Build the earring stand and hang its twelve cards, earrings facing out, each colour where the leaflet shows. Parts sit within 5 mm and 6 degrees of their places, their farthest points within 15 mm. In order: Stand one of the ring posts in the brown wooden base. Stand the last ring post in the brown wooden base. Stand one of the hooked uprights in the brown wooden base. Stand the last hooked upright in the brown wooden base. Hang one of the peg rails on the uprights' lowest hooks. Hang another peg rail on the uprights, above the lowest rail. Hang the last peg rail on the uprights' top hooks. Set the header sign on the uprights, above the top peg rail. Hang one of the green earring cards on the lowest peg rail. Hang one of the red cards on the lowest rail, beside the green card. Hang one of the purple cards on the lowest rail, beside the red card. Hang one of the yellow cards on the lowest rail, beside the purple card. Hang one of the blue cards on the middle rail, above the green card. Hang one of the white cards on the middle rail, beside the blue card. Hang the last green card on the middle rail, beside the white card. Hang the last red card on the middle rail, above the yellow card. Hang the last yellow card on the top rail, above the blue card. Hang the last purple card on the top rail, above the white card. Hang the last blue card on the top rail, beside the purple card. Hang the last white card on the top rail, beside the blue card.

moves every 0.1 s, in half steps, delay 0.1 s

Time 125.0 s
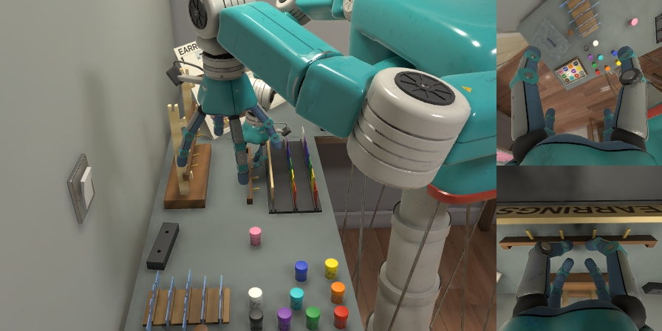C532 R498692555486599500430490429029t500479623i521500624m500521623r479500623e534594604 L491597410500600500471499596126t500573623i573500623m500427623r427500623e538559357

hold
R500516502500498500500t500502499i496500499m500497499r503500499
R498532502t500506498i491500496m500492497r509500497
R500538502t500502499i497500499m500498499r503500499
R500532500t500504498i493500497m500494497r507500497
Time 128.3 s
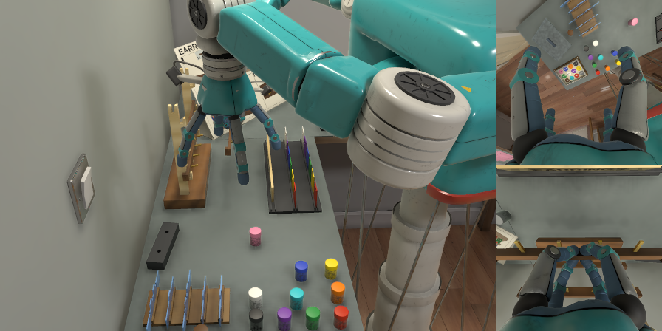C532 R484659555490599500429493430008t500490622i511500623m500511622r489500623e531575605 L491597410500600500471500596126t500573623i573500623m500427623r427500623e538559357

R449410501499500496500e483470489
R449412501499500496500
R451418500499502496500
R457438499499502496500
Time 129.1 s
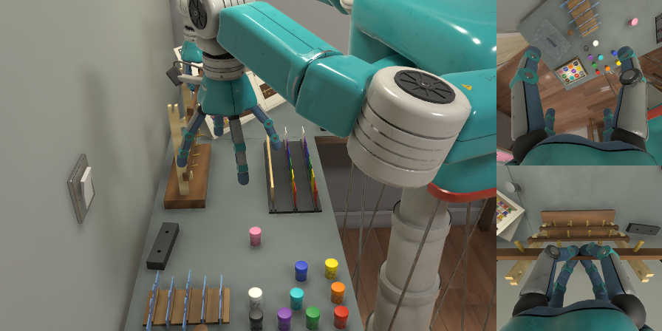C532 R463633555496600499428496431008t500490622i511500623m500511622r489500623e523569601 L491597410500600500471500596126t500573623i573500623m500427623r427500623e538559357

hold
hold
R502496502
R500498502
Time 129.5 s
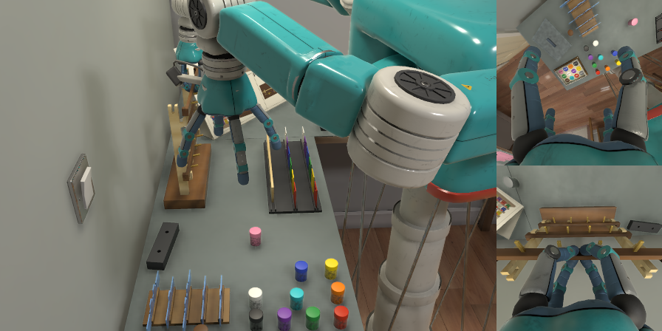C532 R461633555495600499428496431008t500490622i511500623m500511622r489500623e521571599 L491597410500600500471500596126t500573623i573500623m500427623r427500623e538559357

R488500501502498500500t500522484i468500473
R479502498
R477506499
R482512500502500498500
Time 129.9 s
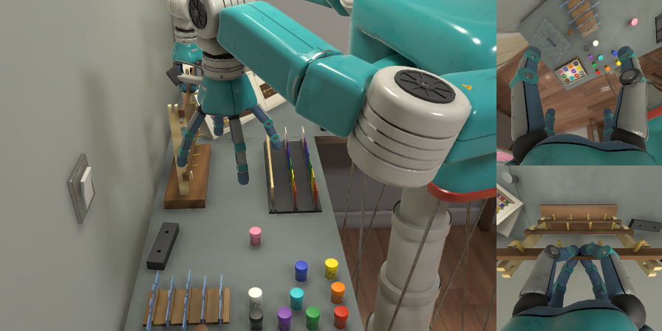C532 R458634555496600499429497430008t500490622i511500623m500511622r489500623e519572598 L491597410500600500471500596126t500573623i573500623m500427623r427500623e538559357

R492516502
R500518500
R506518501
R508514500
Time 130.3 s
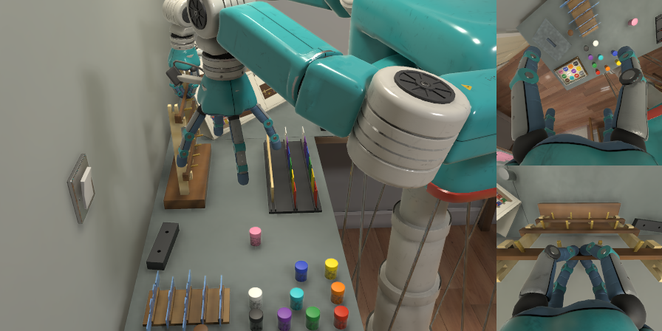C532 R456638555497600500429498430008t500490622i511500623m500511622r489500623e517575596 L491597410500600500471500596126t500573623i573500623m500427623r427500623e538559357

R508508500
hold
hold
hold
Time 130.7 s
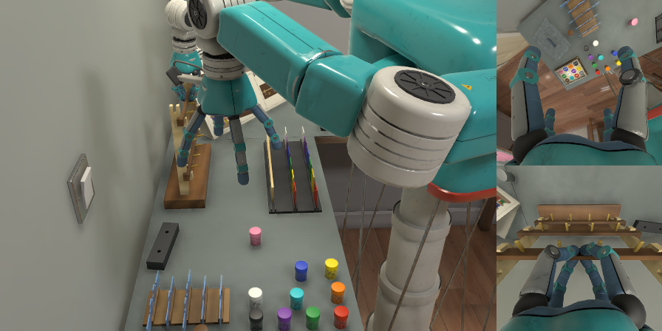C532 R457640555497600500429498430008t500489623i511500623m500511622r489500623e517576597 L491597410500600500471500596126t500573623i573500623m500427623r427500623e538559357

Rt500517489i474499481m499476483r526499482
Rt500506497i490500495m500491495r510500495
R502496502t500499500i501500500m500501500r499500500
Rt500498500i502500500m500502500r498500500
Rt500497500i503500500m500503500r497500500
Rt500496500i504500500m500504500r496500500
Rt500492500i509500500m500508500r492500500
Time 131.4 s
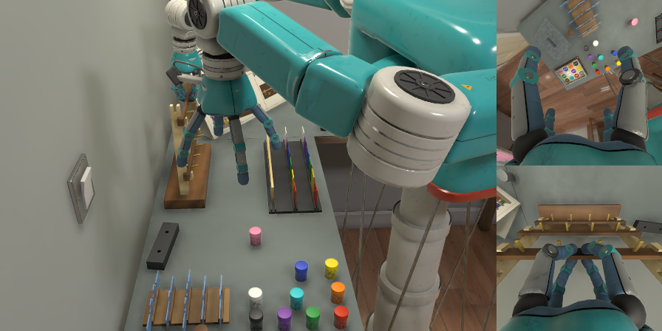C532 R458639555497600500429498430014t500486623i514500623m500514623r486500623e518575597 L491597410500600500471500596126t500573623i573500623m500427623r427500623e538559357

Rt500492500m500509500r491500500
Rt500495500i505500500m500505500r495500500
hold
R500496500
R502488500
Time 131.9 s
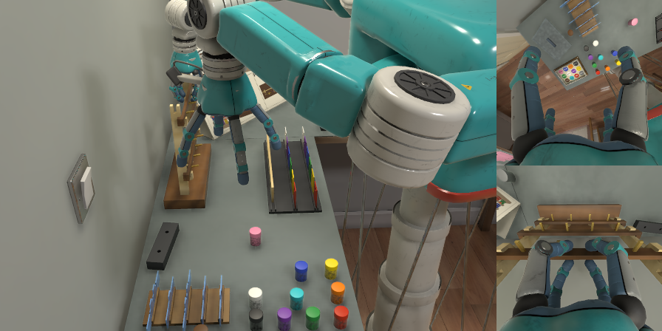C532 R458639555497600500429498430029t500479623i521500623m500522623r479500623e518575597 L491597410500600500471500596126t500573623i573500623m500427623r427500623e538559357

R502478500
R504462501
R511450502498500502500
R533460501
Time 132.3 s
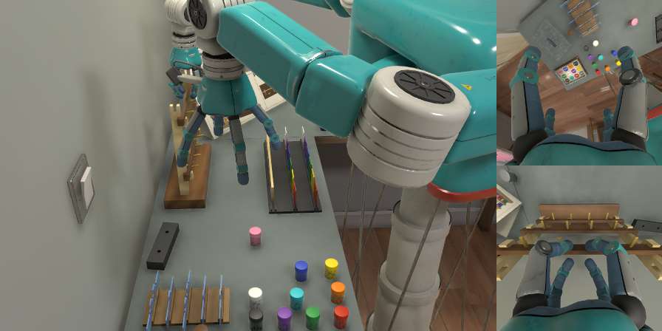C532 R458635555497600500429498430029t500479623i521500623m500522623r479500623e518574597 L491597410500600500471500596126t500573623i573500623m500427623r427500623e538559357

R557484500499498504500
R578514502501498506500
R589538504501500506500
R584560503499500504500
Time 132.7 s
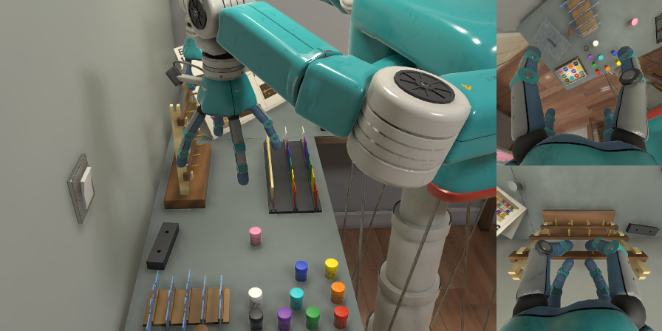C532 R468632555493600500429495429029t500479623i521500623m500522623r479500623e526567602 L491597410500600500471500596126t500573623i573500623m500427623r427500623e538559357

R574572503
R566580502498500502500
R564584501
R564586501500500502500
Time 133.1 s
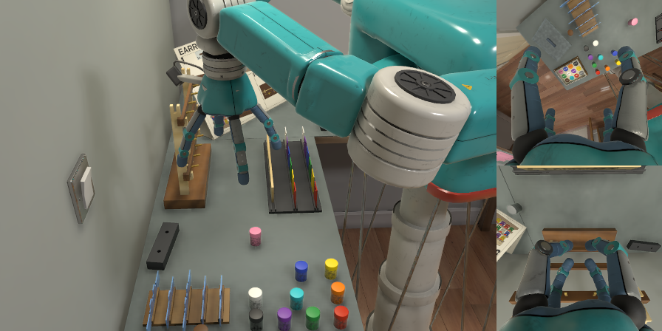C532 R484647556490600500430493429029t500479623i521500623m500522623r479500623e533565606 L491597410500600500471500596126t500573623i573500623m500427623r427500623e538559357

R564584501498498502500
R565580498499498504500
R567578498e505538505
R567574498500500502500e507544505 Le500500500
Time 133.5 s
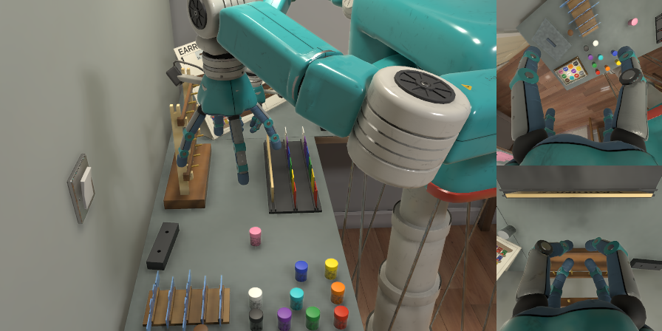C532 R499668556488599499430491429029t500479623i521500623m500522623r479500623e536574608 L491597410500600500471500596126t500573623i573500623m500427623r427500623e538559357

R563568499500500502500
R553552499500500502500
R537534500
R520518500
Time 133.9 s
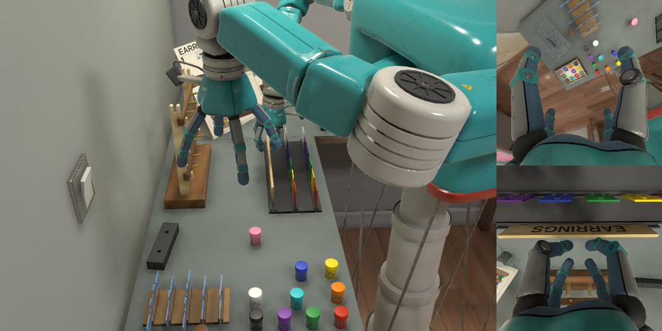C532 R511680556486599500431490429029t500479623i521500623m500522623r479500623e538581608 L491597410500600500471500596126t500573623i573500623m500427623r427500623e538559357

hold
hold
hold
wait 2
R494510501t500502499i498500499m500499500r503500499
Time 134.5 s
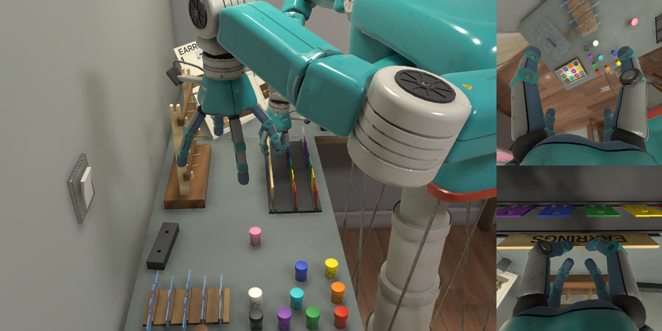C532 R513683556486599500431490429029t500479623i521500623m500522623r479500623e539583608 L491597410500600500471500596126t500573623i573500623m500427623r427500623e538559357

R490522502t500506497i491500496m500492497r509500496
R492524500t500502499i497500499m500498499r503500499
R498522500500500502500t500505498i492500497m500492497r508500497
R500522500t500508496i488500494m500488494r512500494
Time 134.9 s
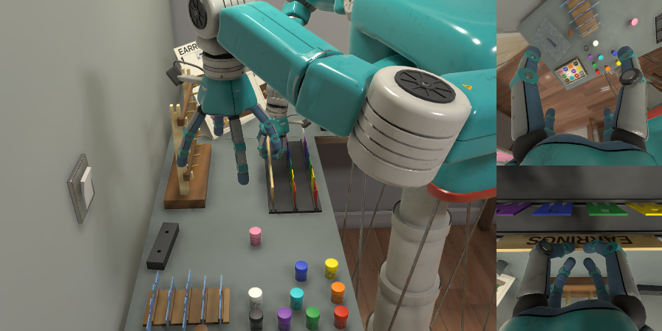C532 R511687556486599500431490429021t500482621i516500621m500517621r484500621e538587608 L491597410500600500471500596126t500573623i573500623m500427623r427500623e538559357

R502522500t500510496i486500493m500486493r514500493
R502514500t500495503i507500504m500506504r493500504
Rt500491505i510500505m500510506r489500505
Rt500489505i512500505m500512506r488500505
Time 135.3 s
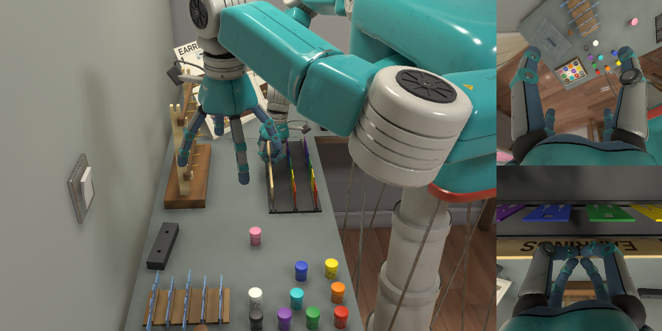C532 R512690555485599500431490429010t500488619i512500619m500511618r489500619e538590607 L491597410500600501471499596126t500573623i573500623m500427623r427500623e538559357

Rt500496502i506500502m500506502r494500502
Ri501500500m500501500r499500500
Rt500506500i495500500m500494500r505500500
Rt500507499m500494499r506500499
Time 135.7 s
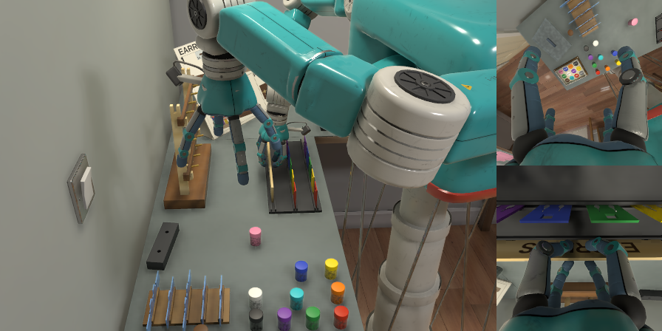C532 R511691556486599500431490429029t500479624i521500623m500521624r479500624e539591607 L491597410500600500471499596126t500573623i573500623m500427623r427500623e538559357

Rt500507500i495500500m500494500r506500500
Rt500506500i494500500m500494500r506500500
Rt500505500i494500500m500494500r505500500
Rt500506500i494500500m500494500r506500500
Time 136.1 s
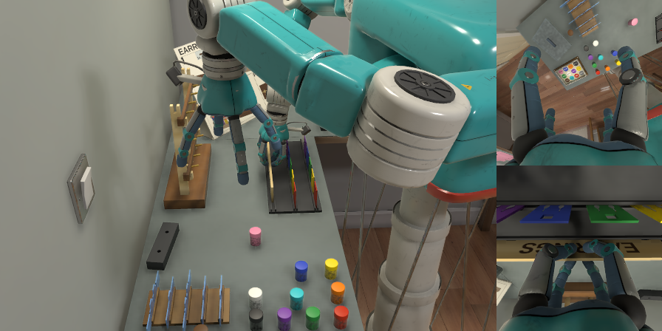C532 R511691556486599500431490429015t500486624i516500624m500515624r485500623e539591607 L491597410500600500471500596126t500573623i573500623m500427623r427500623e538559357

Rt500501499i494500499m500493499r506500499
Ri494500499m500499499r501500499
Rt500508496i491500496m500490495r509500495
Rt500518490i479500486m500478485r522500486
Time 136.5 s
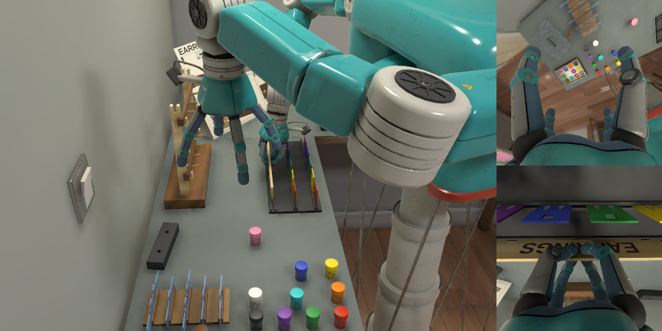C532 R511691556486599500431490429010t500488624i511500624m500512624r487500624e539591607 L491597410500600500471500596126t500573623i573500623m500427623r427500623e538559357

Rt500525484i469500475m500467474r532500475
Rt500525482i467500471m500465470r534500472
Rm500466472r533500473
hold
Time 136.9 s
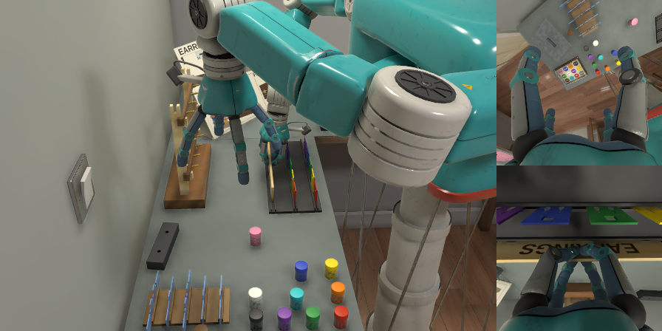C532 R512692556486599500431490429004t500492623i510500623m500510623r490500622e539591607 L491597410500600500471500596126t500573623i573500623m500427623r427500623e538559357

R496492501r532500474
R498476500
R498456500
R488432502500502500500
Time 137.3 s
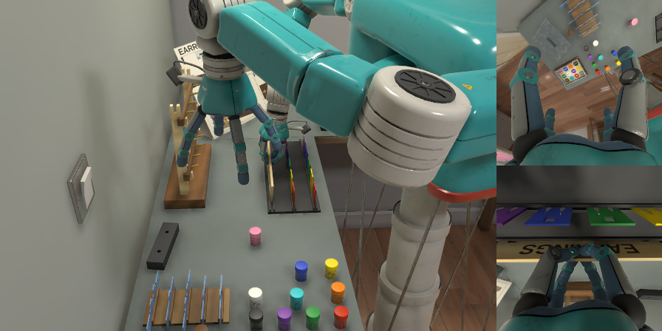C532 R512690556486599500431490429004t500492623i509500623m500510623r490500622e538590607 L491597410500600500471500596126t500573623i573500623m500427623r427500623e538559357

R475416505500502498500
R456410505499500496500
R442410506
R434414506500500498500
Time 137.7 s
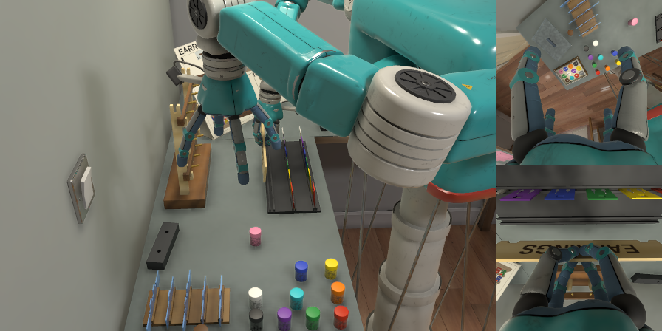C532 R506674556487599500430491429004t500492623i509500623m500510623r490500622e537576608 L491597410500600500471500596126t500573623i573500623m500427623r427500623e538559357

R431416504500502498500
R433414504499502496500
R435412504
R437412501500500498500
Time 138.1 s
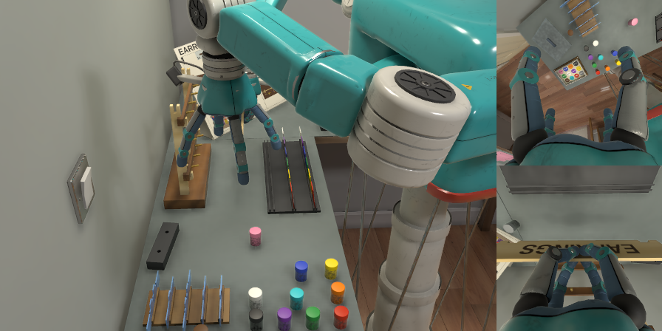C532 R491655557489599499429492430004t500492623i509500623m500510623r490500622e536565607 L491597410500600500471500596126t500573623i573500623m500427623r427500623e538559357

R438410499500500498500
R440410498500500498500
R442410498502500498500
R438410497502500498500
